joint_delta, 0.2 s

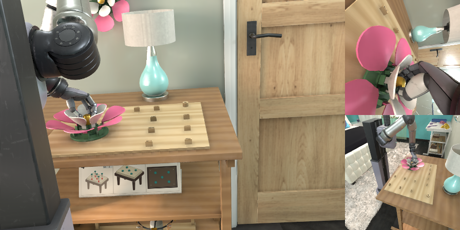R joints 132 -2 37 127 -83 -71 135, 386 -97 864, -27 -34 -90, 78 -63 0, 22, tips 9 22 104, 18 57 105, 2 56 105, -10 50 102. Torso joints 747. Base. Camera -649 -340 1237, 94 -3 -35, -6 -100 -7

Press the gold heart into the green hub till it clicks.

R503512504508498495496502t500500500i499502500m500502500r500503500 B500500500
